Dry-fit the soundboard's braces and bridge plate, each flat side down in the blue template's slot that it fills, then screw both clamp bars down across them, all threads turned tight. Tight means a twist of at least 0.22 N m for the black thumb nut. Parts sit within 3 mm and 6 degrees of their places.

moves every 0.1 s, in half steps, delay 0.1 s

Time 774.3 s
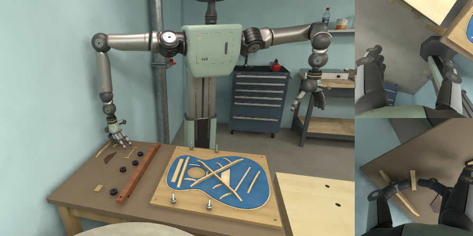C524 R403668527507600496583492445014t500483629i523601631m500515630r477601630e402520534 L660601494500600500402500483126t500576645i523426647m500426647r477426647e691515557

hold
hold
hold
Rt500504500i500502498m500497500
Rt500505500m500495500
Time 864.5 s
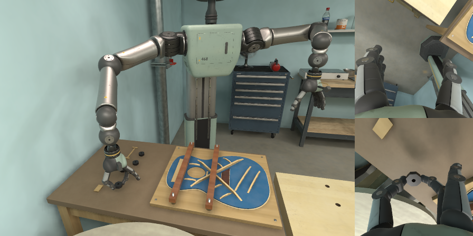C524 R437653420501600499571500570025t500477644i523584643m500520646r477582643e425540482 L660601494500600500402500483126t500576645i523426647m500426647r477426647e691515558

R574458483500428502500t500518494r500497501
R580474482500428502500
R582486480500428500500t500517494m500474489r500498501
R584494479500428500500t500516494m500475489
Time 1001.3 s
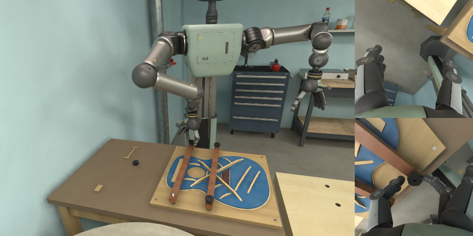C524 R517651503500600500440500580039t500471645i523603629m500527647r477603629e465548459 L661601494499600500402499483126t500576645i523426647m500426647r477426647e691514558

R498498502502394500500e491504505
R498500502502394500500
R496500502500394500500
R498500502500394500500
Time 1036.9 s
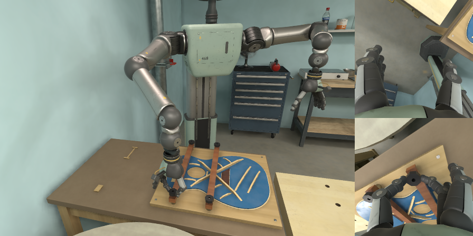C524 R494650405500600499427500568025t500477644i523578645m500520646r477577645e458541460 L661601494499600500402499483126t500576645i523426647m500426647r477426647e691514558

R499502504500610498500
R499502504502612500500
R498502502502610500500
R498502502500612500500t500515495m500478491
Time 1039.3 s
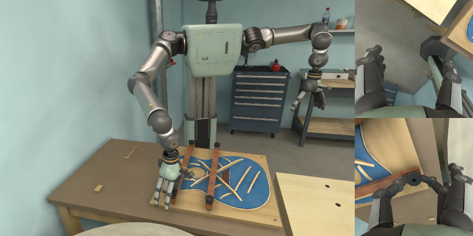C524 R494650405500600500450500414025t500478644i523578645m500521646r477577645e458559466 L661601494499600500402499483126t500576645i523426647m500426647r477426647e691515558

R500502504500500500500t500507498m500489497
R500502502t500499500m500499500
R500502502500496500500m500501500
R500502502500492500500t500499500
R500502502500484500500t500499500
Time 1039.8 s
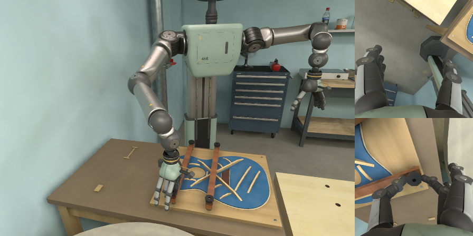C524 R494651405500600500451500413029t500476644i523578645m500523647r477577645e458559466 L661601494499600500402499483126t500576645i523426647m500426647r477426647e691515558

R500498500500470498500t500498500i500502499m500501500r500502499
R500496500500442498500t500495500i500503499m500504500r500503499
R500496502500414500500t500494500m500505500e503480492
R498496502498400500500t500496500i500502499m500503500
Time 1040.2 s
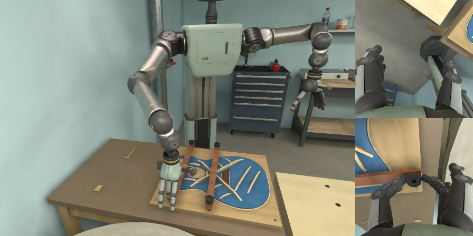C524 R494651405501600500481500402034t500474644i523580644m500525647r477579644e458558465 L661601494499600500402499483126t500576645i523426647m500426647r477426647e691515558

R498496500498396500500t500499500i500507496r500508496
R496498501500396500500i500513492r500513493
R498498500500396500500i500514492r500514492
R498498502500398500500t500500501i500513491r500513491
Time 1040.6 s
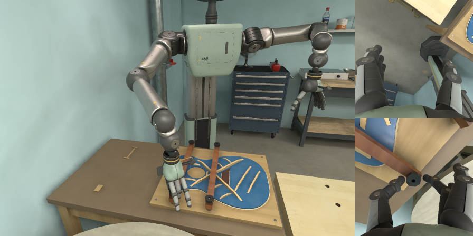C524 R494651404501600500554499416038t500471645i523589639m500528647r477589639e458554464 L661601494499600500402499483126t500576645i523426647m500426647r477426647e691515558

R498498502500396500500i500510492r500511492e507478489
R498498502500398500500t500499500i500507494
R498496502500398500500i500505496r500505496
R498498502500396500500
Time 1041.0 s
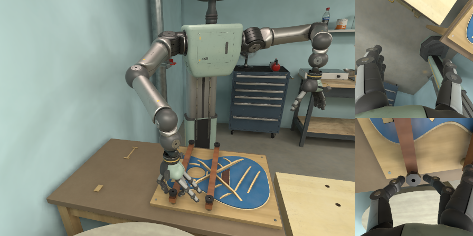C524 R494651405500600500598500478039t500471645i523600631m500528647r477601630e458550462 L661601494499600500402499483126t500576645i523426647m500426647r477426647e691515558

R498500502500398500500i500501499
R498500502500398500500
R498498502500398500500
R498498502500396500500i500503498e513476488
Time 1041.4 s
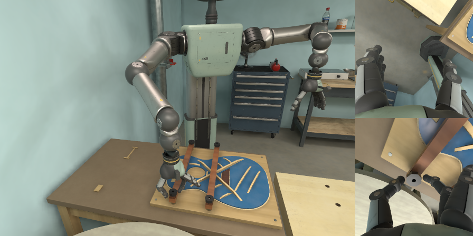C524 R494651405500600500585500552039t500471645i523600631m500528647r477602629e458546461 L661601494499600500402499483126t500576645i523426647m500426647r477426647e691515558

R498498502500398500500
R498498500500398500500i500503497
R500498502500398500500i500501499
R498498502498398500500
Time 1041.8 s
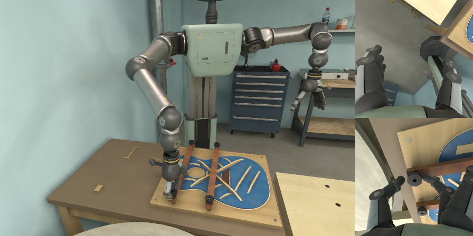C524 R494651405500600501515500599039t500471645i523603629m500528647r477602629e460540459 L661601494499600500402499483126t500576645i523426647m500426647r477426647e691515558

R498498502498398500500
R498500502500396500500
R500500502500398500500
R498498502500398500500
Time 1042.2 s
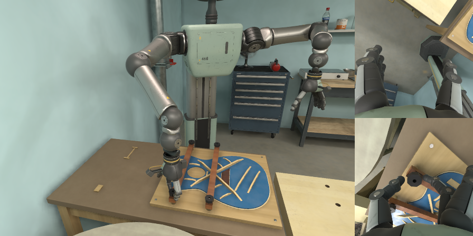C524 R494651405500600500450500587039t500471645i523603629m500528647r477602629e461537458 L661601494499600500402499483126t500576645i523426647m500426647r477426647e691515558

R499498504500398500500
R500498502500396500500e510494497
R498498502500398500500
R496498502500398500500e504500499
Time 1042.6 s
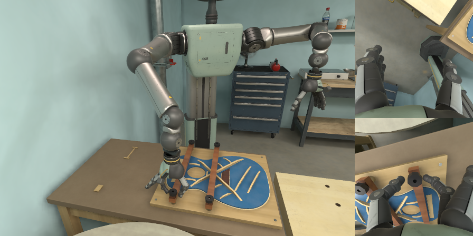C524 R494651405500600500404500528039t500471645i523603629m500528647r477602629e462533457 L661601494499600500402499483126t500576645i523426647m500426647r477426647e691515558

R498496502500404500500
R498500502500442500500
hold
R498498502500496500500
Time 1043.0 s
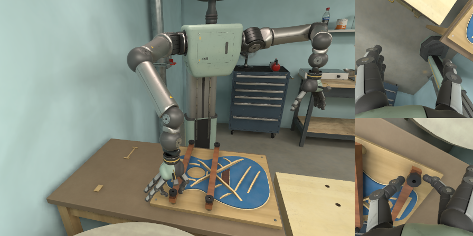C524 R494651405500600500404500473039t500471645i523603629m500528647r477602629e463532457 L661601494499600500402499483126t500576645i523426647m500426647r477426647e691515558

hold
hold
R499498504500502500500t500501500m500498500
R497498506500504500500t500505500m500495500
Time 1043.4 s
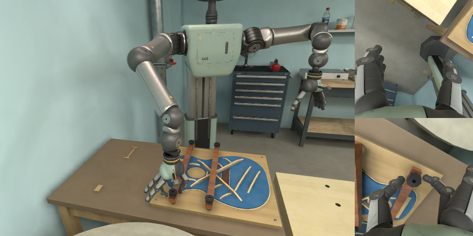C524 R494651405500600500404500473039t500471645i523603629m500528647r477602629e463532457 L661601494499600500402499483126t500576645i523426647m500426647r477426647e691515558

R497498504500506500500m500495500
R498498502500508500500m500495500
R498498502500516500500t500502500m500496499
R498500502500526500500t500508498i500496503m500486496r500498502
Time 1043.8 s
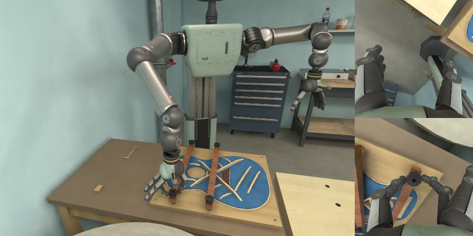C524 R494651405500600500402500478030t500475645i523603629m500523647r477602629e463532457 L661601494499600500402499483126t500576645i523426647m500426647r477426647e691515558

R498500502500558500500t500514495i500494505m500477491r500495504
R499500504500590498500i500494505m500479492r500493506
R499498504500606498500t500512496i500494505m500480493r500493506
R499498504500606500500t500511497i500494505m500483494r500494505
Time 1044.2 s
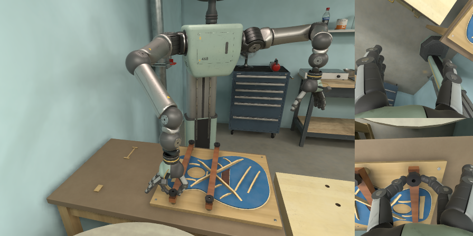C524 R494651405501600500404501528026t500477644i523597633m500521646r477598634e461535458 L661601494499600500402499483126t500576645i523426647m500426647r477426647e691515558

R498498502500608500500t500510497i500493505r500493505
R498498502500608500500i500493504m500485495
R498498502500608500500t500509497i500493504m500486495r500496503
R498498502500606500500t500509498i500493504m500486496r500496502
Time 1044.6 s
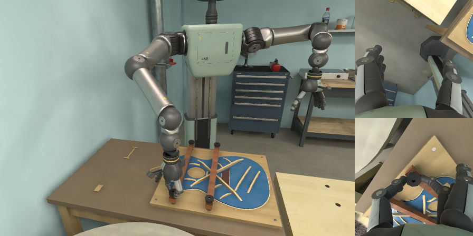C524 R494651405500600500454500589026t500476644i523589639m500520646r477590639e459540459 L661601494499600500402499483126t500576645i523426647m500426647r477426647e691515558

R498498502500606500500t500508498i500493504m500487496
R498498502500608500500i500493504r500498501
R498500502500608500500i500494503m500487496r500496502
R498498502500606500500t500507498i500495502m500489496r500495503
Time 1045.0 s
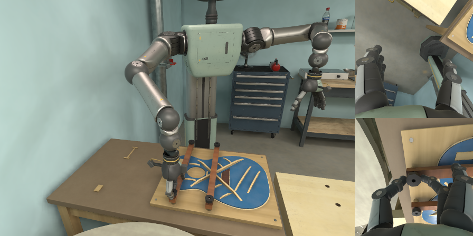C524 R494651405500600500531500595027t500476644i523582643m500521646r477587641e458545461 L661601494499600500402499483126t500576645i523426647m500426647r477426647e691515558

R498498502500608500500t500506498m500490497
R498500502500608500500r500496502
R498498502500608500500m500490497r500498501
R498498502500606500500
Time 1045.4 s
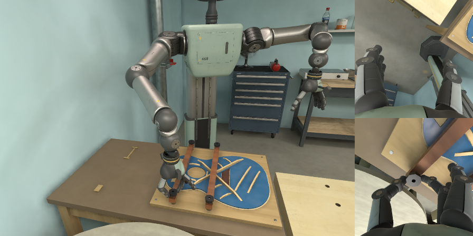C524 R494651405500600500590500543027t500476644i523578645m500521646r477581644e458550462 L661601494499600500402499483126t500576645i523426647m500426647r477426647e691515558

R498498502502606500500m500489497r500499500
R498498502500610500500
R499498504500610500500e504512503
R499498504500606500500r500498501
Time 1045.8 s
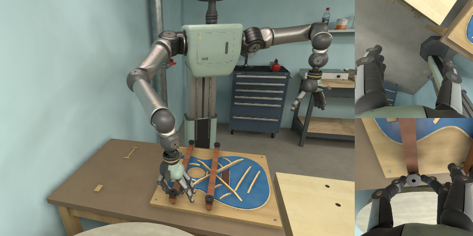C524 R494651405501600500590499456027t500476644i523577645m500521646r477580644e458555464 L661601494499600500402499483126t500576645i523426647m500426647r477426647e691515558

R499498504500608500500
R499498504500606500500e504510501
R499500504500608500500
R499500504500608500500e508504497
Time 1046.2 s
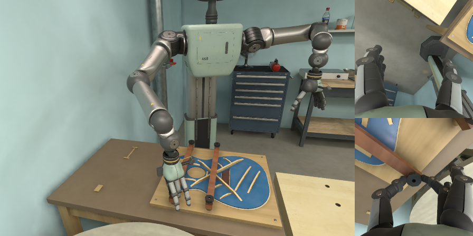C524 R494651405501600500531499405027t500476644i523577645m500521647r477578645e458557465 L661601494499600500402499483126t500576645i523426647m500426647r477426647e691515558

R499500504502608500500e507496495
R499500506502608500500
R499500506500608502500
R499500506500600502500
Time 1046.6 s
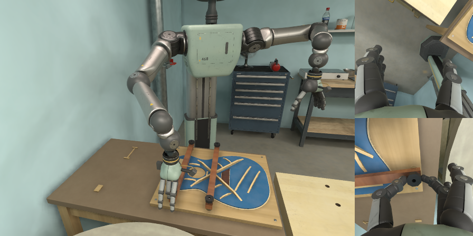C524 R494651405501600500452500412027t500477644i523577645m500522647r477578645e458558466 L661601494499600500402499483126t500576645i523426647m500426647r477426647e691515558

R499500506500562500500
hold
hold
hold
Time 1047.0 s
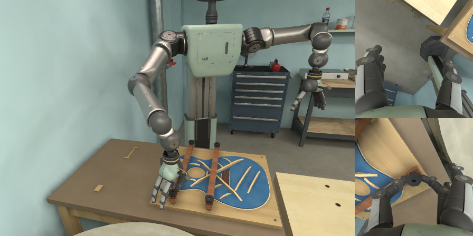C524 R494651405501600499430500429027t500477644i523577645m500521647r477578645e458560466 L661601494499600500402499483126t500576645i523426647m500426647r477426647e691515558

R500500504t500503500m500495499
R500498502500494500500t500501500m500499500
R500498502500484500500t500499500m500501500
R500498502500470500500
R500498502500440500500t500499500m500501500
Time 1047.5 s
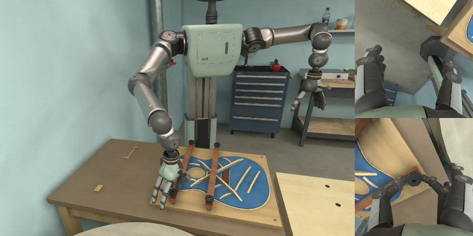C524 R494651405500600499433500425029t500476645i523577645m500523647r477578645e458560466 L661601494499600500402499483126t500576645i523426647m500426647r477426647e691515558

R500498500500410500500t500498500m500501500
R498496500500396498500t500496500m500503500e501478490
R498496500500398498500t500496500m500503500
R496496501498398500500
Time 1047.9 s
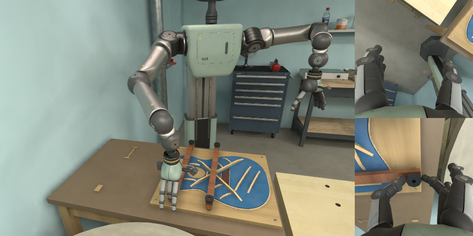C524 R494651405501600500486500401033t500474645i523578645m500524647r477578645e458557465 L661601494499600500402499483126t500576645i523426647m500426647r477426647e691515558

R498498502500394500500t500499500i500512494r500512493
R498498502500394500500i500514492r500517490
R498498502500396500500i500517490r500517489
R496498502500394500500i500515490r500513491
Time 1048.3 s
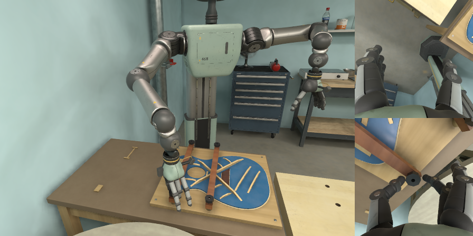C524 R494651404501600500559499420038t500471645i523585641m500527647r477586641e458553463 L661601494499600500402499483126t500576645i523426647m500426647r477426647e691515558

R498498502500396500500i500512491r500510493e507478491
R498498502500396500500
R498498502500394500500i500503497r500504496
R500498502500396500500i500502498
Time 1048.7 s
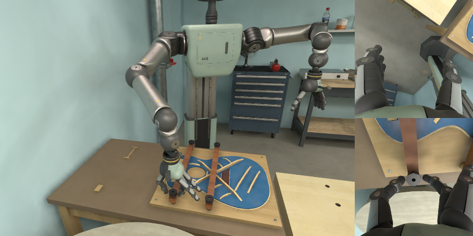C524 R494651405500600500600500496038t500471645i523599633m500527647r477601630e458548462 L661601494499600500402499483126t500576645i523426647m500426647r477426647e691515558

R498498502498396500500i500502498r500501499
R498498502500396500500
R496498502500394500500e511476489
R500498500500394500500i500502498
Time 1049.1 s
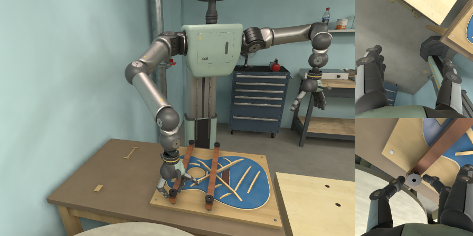C524 R494651405500600500574500567038t500471645i523597634m500527647r477603629e459544460 L661601494499600500402499483126t500576645i523426647m500426647r477426647e691515558

R498500502500398500500t500499500
R500500502500396500500
R498498502498394500500
R498498502498394500500
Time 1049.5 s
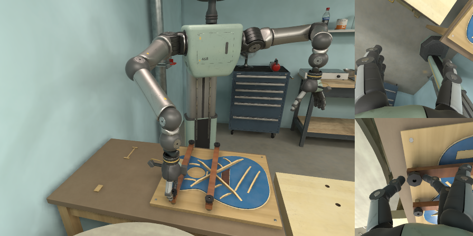C524 R494651404500600500505500600038t500471645i523596635m500527647r477602629e460539459 L661601494499600500402499483126t500576645i523426647m500426647r477426647e691515558

R499498504500396500500
R500498502500396500500
R500498502500396500500e521472489
R498498502500394500500e513482494
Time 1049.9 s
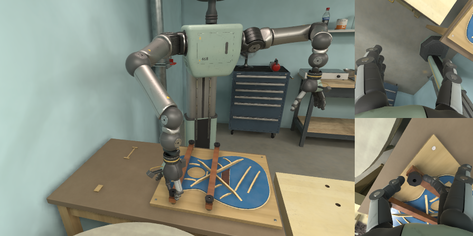C524 R494651405500600500441500581039t500471645i523595635m500527647r477602629e461536458 L661601494499600500402499483126t500576645i523426647m500426647r477426647e691515558

R498498502500396500500e508498497
R497500504500396502500e504502501
R498498502498400500500e502500500
R498498502500440500500
